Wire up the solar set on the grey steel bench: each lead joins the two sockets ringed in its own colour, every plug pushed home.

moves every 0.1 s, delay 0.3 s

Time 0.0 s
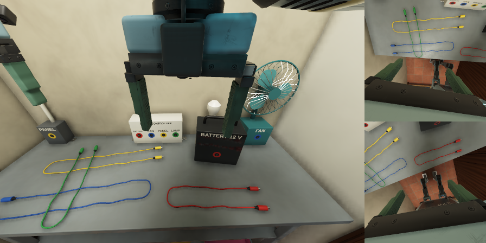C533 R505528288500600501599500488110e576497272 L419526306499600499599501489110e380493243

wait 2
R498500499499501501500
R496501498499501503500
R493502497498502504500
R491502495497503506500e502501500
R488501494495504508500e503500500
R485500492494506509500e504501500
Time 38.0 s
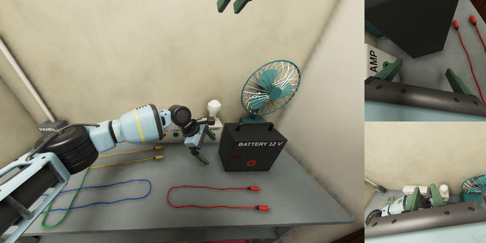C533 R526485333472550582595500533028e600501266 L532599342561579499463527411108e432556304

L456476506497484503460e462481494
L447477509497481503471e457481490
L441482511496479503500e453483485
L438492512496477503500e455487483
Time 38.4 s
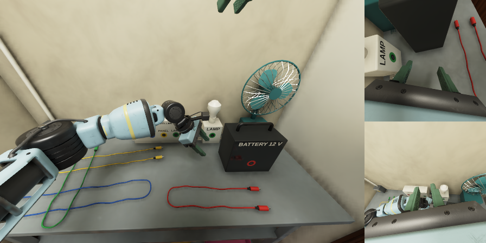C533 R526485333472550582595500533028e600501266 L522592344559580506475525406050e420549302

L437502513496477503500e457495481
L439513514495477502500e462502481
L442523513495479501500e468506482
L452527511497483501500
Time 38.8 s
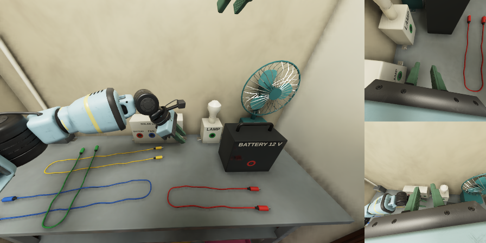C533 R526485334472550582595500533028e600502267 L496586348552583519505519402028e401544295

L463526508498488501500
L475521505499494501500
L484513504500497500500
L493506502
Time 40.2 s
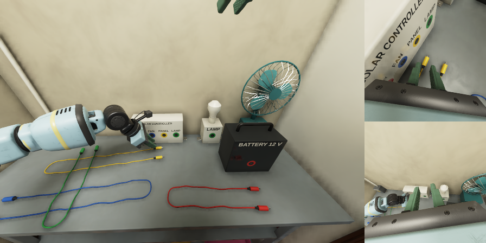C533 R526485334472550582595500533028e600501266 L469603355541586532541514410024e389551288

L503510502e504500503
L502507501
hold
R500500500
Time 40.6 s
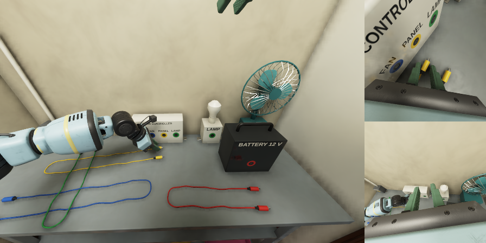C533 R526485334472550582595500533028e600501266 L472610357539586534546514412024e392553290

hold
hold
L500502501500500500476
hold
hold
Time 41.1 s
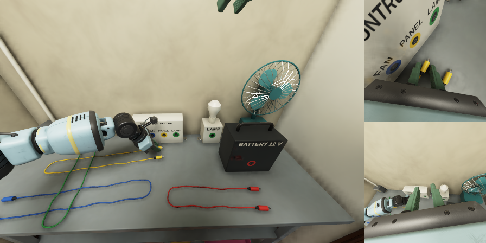C533 R526485333472550582595500533028e600501266 L472610357539586534546514412024e392552290

L500501500
L500500500
L497496498
L495489496
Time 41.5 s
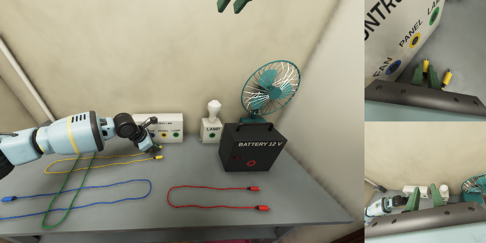C533 R526485334472550582595500533028e600501266 L472611357539586534546514412013e392552290

L492480493500499500500
L491475490499495500500
L495479491498487499500
L501486494498480498500
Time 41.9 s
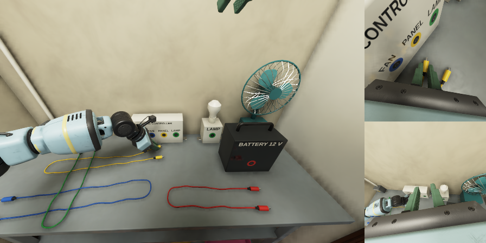C533 R526485334472550582595500533028e600501266 L470606355539586534546514413013e390551288

L505493497498476498500
L507495498498475498500
L508498498498476498500e513494509
L509499498498476498500
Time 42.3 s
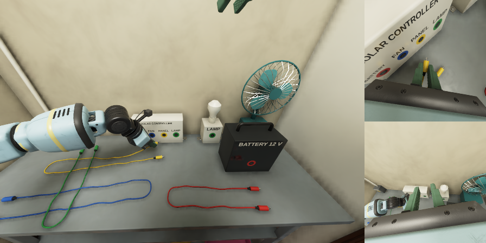C533 R526485334472550582595500533028e600501266 L470599352531586541568511427013e389547287

L510499498498475497500
L511499498499475497500
L511500498499475497500
L512500498499476497500
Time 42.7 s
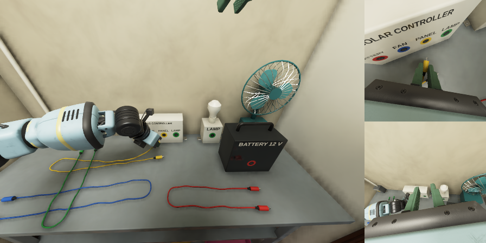C533 R526485333472550582595500533028e600501266 L474598352517586547590506456013e395546292

L512501498499478497500e523498511
L512501498500482498500
L511500498500487498500
L510500497500491499500
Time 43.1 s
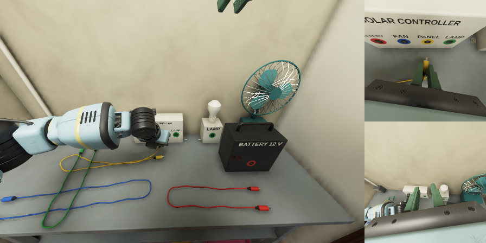C533 R526485333472550582595500533028e600501266 L479598351504587550599502490013e404546297

L506500499
L503500500500499500500
L500500500
hold
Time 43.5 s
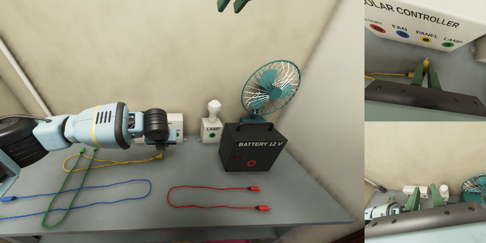C533 R526485333472550582595500533028e600501266 L483598350497586550600501504013e411546299

hold
hold
hold
L497500506
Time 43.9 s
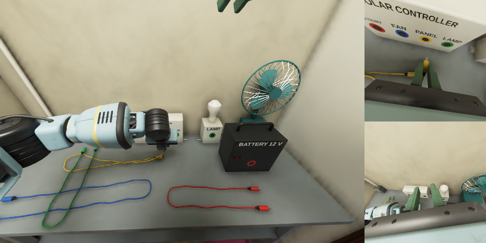C533 R526485333472550582595500533028e600501266 L483598350498586550600500504013e411546299

L494499513
L492499516499499499500
L493499516
L495499515
L497499514
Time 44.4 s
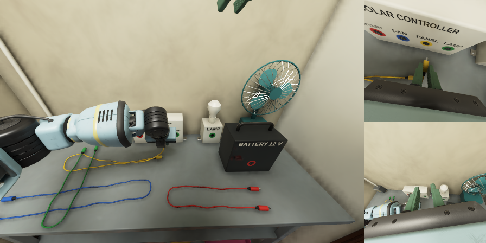C533 R526485333472550582595500533028e600501266 L480598354498587550600500504013e410546299

L498500511
L499500507
L500500506
L500500507
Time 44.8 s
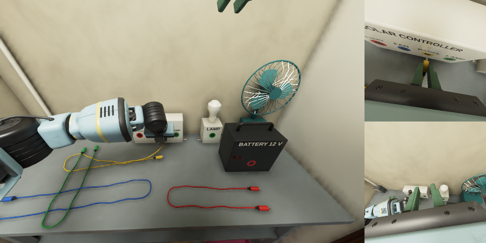C533 R526485333472550582595500533028e600501266 L479598360498587549600500505013e411547299

L500500507e503497501
L500500509
L499499510
L499499512
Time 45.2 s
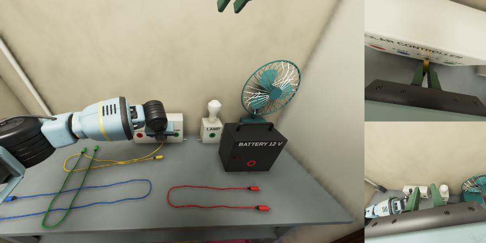C533 R526485333472550582595500533028e600501267 L479598362498587549600500504013e412546300

L499499513
L499499513
L499499514
hold
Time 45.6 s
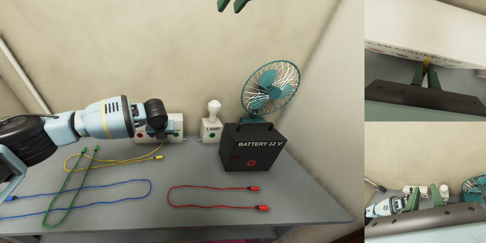C533 R526484333472550582595500533028e600501267 L479598364498588548600500504013e413546300

L499499510
L499499507
L499499505
L500499504
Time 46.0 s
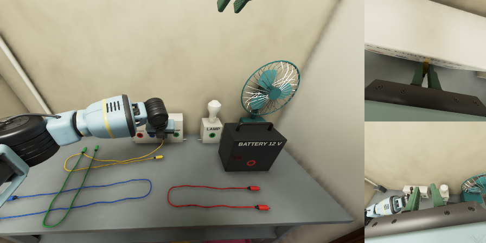C533 R526484333472550582595500533028e600501267 L479598365498588547600500504013e413546301

hold
L500499504
hold
hold
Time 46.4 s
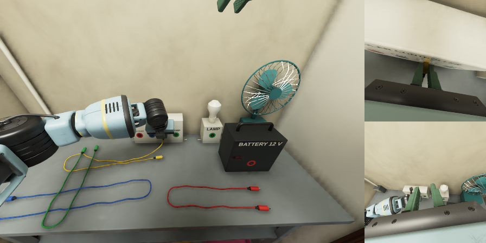C533 R526485333472550582595500533028e600501267 L479598365498588548600500504013e413546300

L500499503502500500515
L500499502
hold
L499500498
L500496496
L500492495
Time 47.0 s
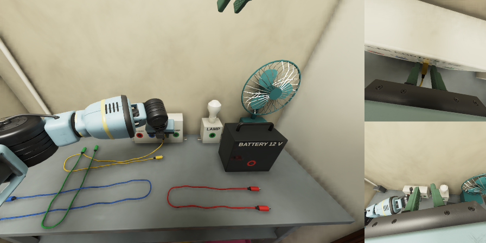C533 R526485333472550582595500533028e600501266 L479598365498587549600500504028e413546300

L500486492
L500481489500501500500
L500478486500508500500e488488495
L498480484500515500500e479488491
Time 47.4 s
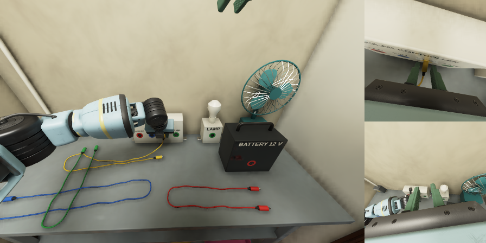C533 R526485333472550582595500533028e600501266 L478595363498587550600500504028e411545300

L497488486500521500500
L497497489500524500500
L496502491500525500500
L496505492500525500500
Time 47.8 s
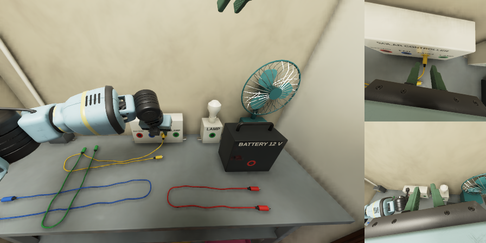C533 R526485333472550582595500533028e600501266 L478587357506587550599500489028e407541298

L496506492500525500500
L496507492500526499500e483505490
L495508492500526499500
L494509492501525500500
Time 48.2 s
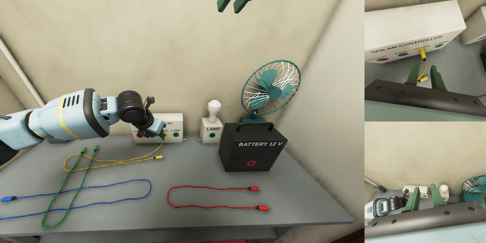C533 R526485333472550582595500533028e600501266 L477588353525587543586500450028e395544292

L494509491501525500500
L494510491500526500500
L493511491500526500500
L493512490500525500500
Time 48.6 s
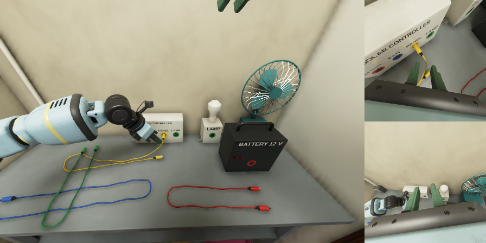C533 R526484333472550582595500533028e600501266 L474592349540586531562500421028e389547288

L492511490501522500500e494506495
L493511491501519499500e495504496
L494510493500514500500e498505498
L494509494500509500500e498505498
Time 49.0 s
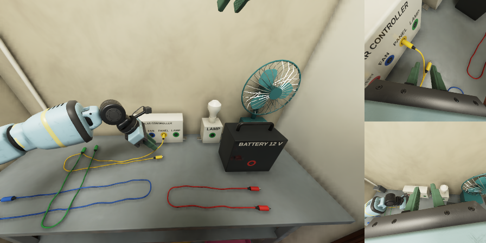C533 R526484333472550582595500533028e600501266 L471597345549586515530500405028e386551285

L497505497500504500500
hold
L500500500
hold
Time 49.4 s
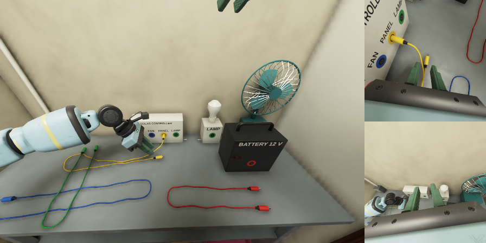C533 R526485333472550582595500533028e600501266 L469601342551586508516500401028e385553284

hold
L504505500
L508511500500498501500
L512516500500497502500
L513517500500497501500
L510516500
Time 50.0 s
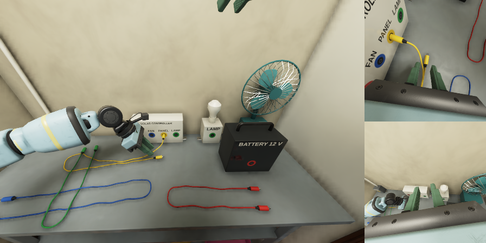C533 R526485333472550582595500533028e600501266 L470602342551586508516500401028e386554285

L506514500500499500500
L504511500
L502507500
L501503500
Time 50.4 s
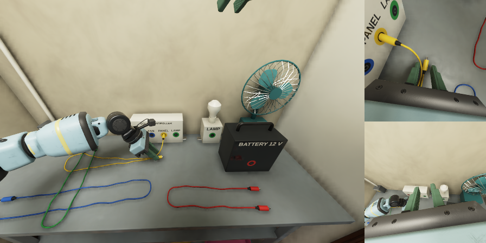C533 R526485333472550582595500533028e600501266 L474609342549586510520500402028e389556287

hold
hold
hold
L500502500500500501472
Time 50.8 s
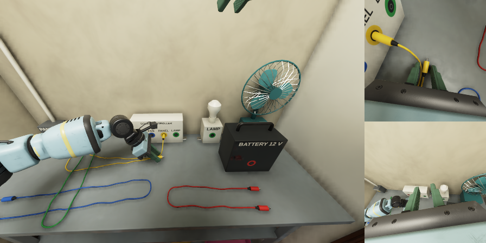C533 R526485333472550582595500533028e600501266 L475611342549586510520500402028e389557288

hold
hold
hold
hold
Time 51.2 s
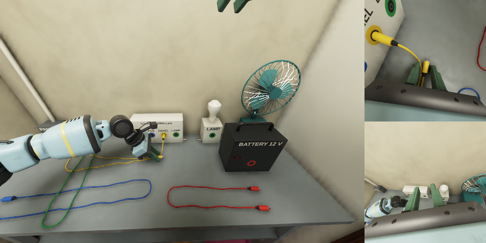C533 R526485333472550582595500533028e600501266 L475611342549587510520500402020e390557288

L497497499
L493491498
L488481498500499500500
L483472498500498500500
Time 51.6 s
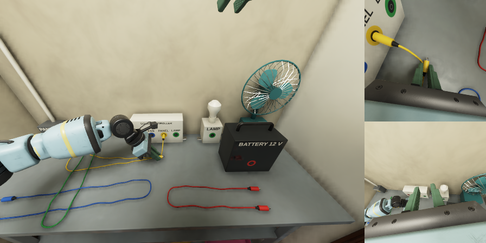C533 R526485333472550582595500533028e600501266 L475611343549587510520500402012e389557287

L471464499500492500500e478482483
L460460500500485500500e473480477
L452462501500480500500e471484472
L445469500499478501500e471487468
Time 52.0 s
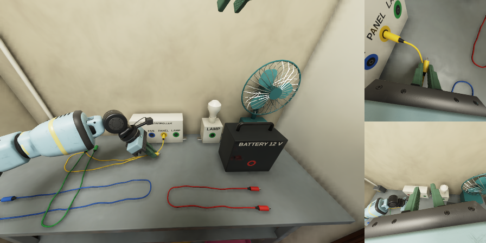C533 R526484333472550582595500533028e600501266 L469602342548587512523500403012e383552283

L442473502500477500500e474490468
L441479503500477500500e477493468
L440486504499477500500e479497468
L439489505500478500500e482498469
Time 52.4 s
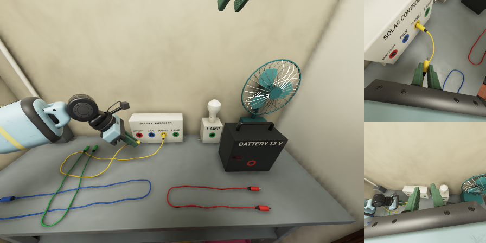C533 R526484333472550582595500533028e600501266 L448586342543587526551501414012e371546270

L438495505500478500500e485500472
L437497504500478500500
L437502504500479500500
L437506505500480500500
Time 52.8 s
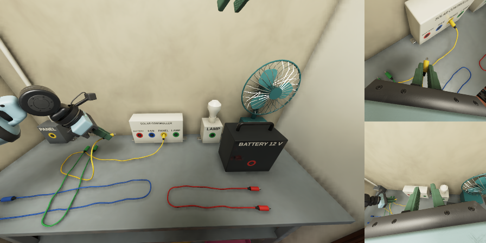C533 R526484333472550582595500533028e600501266 L422580343532587539576501435012e363545256

L437510505500480500500
L438512505500481500500
L439515505500482500500
L440518505500482500500
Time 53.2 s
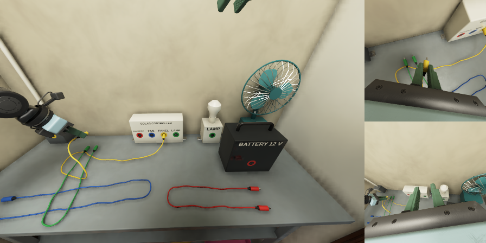C533 R526485333472550582595500533028e600501266 L398581345520587546591500459012e360546248

L441521504500484500500
L443522504500486500500
L450522504500488500500
L460520504500491500500
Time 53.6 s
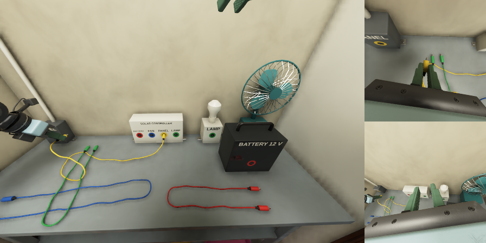C533 R526485333472550582595500533028e600501266 L368588346506587550599500488012e358548243

L471515502
L481509501500498501500
L491504501
L497501501
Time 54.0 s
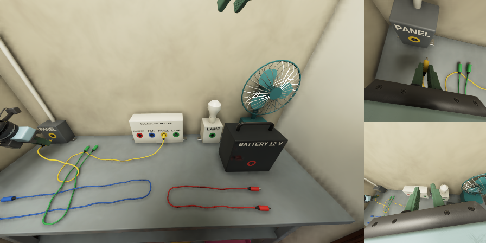C533 R526484333472550582595500533028e600501266 L348597347499587550600499504012e359549244

L500500500
hold
hold
hold
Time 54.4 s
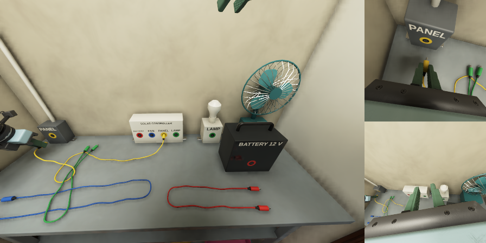C533 R526484333472550582595500533028e600501266 L344599348497587550600500505012e359549245

hold
L496499508
L492498516500500499500
L492498520
L493499519
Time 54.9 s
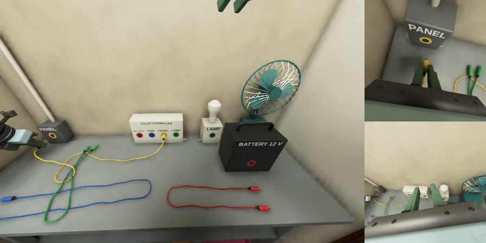C533 R526484333472550582595500533028e600501266 L344599349498587550600500505012e359549246

L496499513
L499499508
L500500506
L500500507
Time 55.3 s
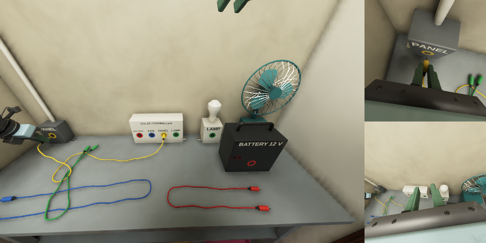C533 R526485333472550582595500533028e600501266 L341598356499587549600499504012e363550255

L499500508
L500500509
L500500509
L500500511
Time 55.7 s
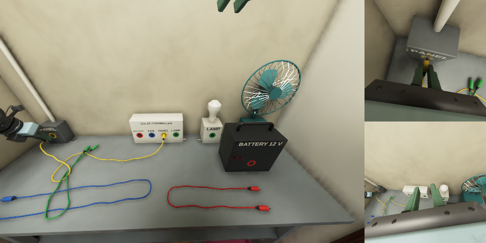C533 R526484333472550582595500533028e600501266 L341598359498587549600499504012e364551258

L499500513
L499499513
L499499513
L499499513504500501500
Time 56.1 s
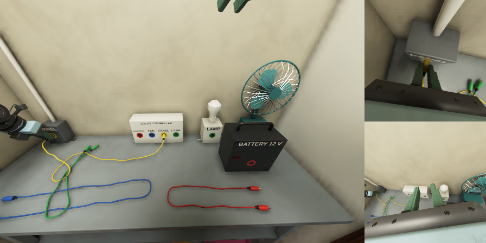C533 R526484333472550582595500533028e600501267 L341599361499588547600499504012e366551262

L499499510
L500499507
L500498504
L500498502
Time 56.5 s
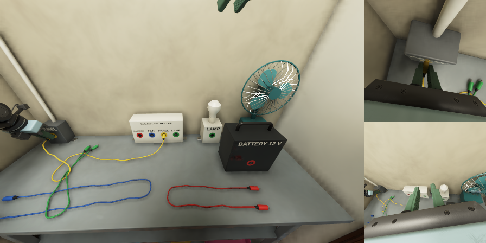C533 R526484333472550582595500533028e600501267 L341599361499588547600499504012e367551263

hold
hold
L500498502502500500516
hold
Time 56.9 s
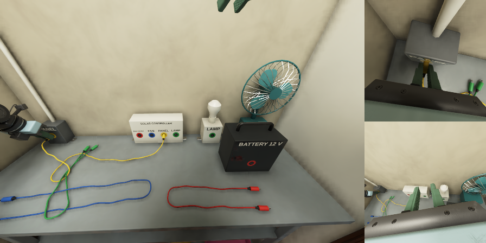C533 R526484333472550582595500533028e600501266 L341599360498588548600500504012e366551261

L500500499
hold
L500497497
L500493495
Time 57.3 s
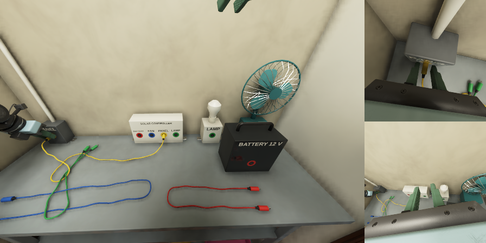C533 R526485333472550582595500533028e600501266 L341598361498587550600500504028e366551260

L500488493
L502483490
L509474486500503500500
L519469484500506500500
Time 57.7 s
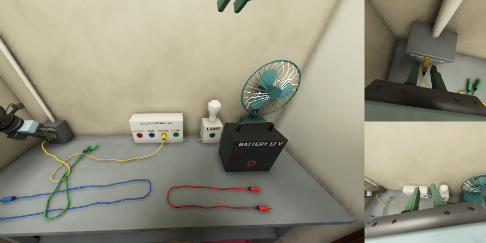C533 R526485333472550582595500533028e600501266 L341596359498587550600500504028e364550258

L536477487501511500500
L550488491501515500500
L557502494500517500500
L558511496500516500500
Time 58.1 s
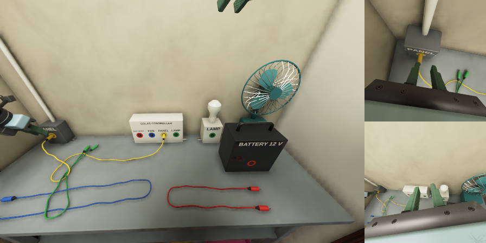C533 R526484333472550582595500533028e600501266 L349585353502586551600500495028e361548250

L555520498500515500500
L551525498500513499500e500501503
L543527499500510499500
L534524500501507500500
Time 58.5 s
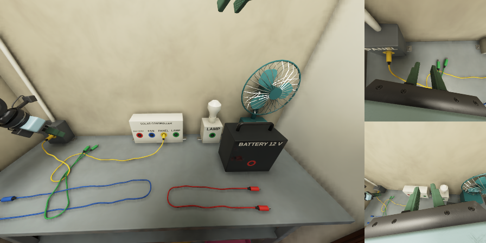C533 R526485333472550582595500533028e600501266 L371587352512586549597500475028e360548248

L524521500500504500500
L516514500
L507507500
hold
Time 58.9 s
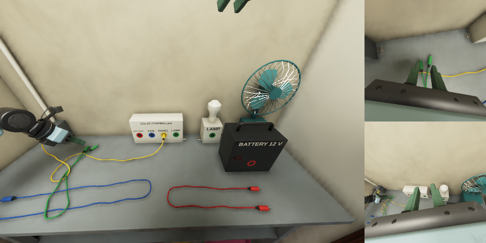C533 R526485333472550582595500533028e600501266 L389599352519586548592500462028e361550250

L500500500
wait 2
L502505503
L504510506
L505516509499500501500
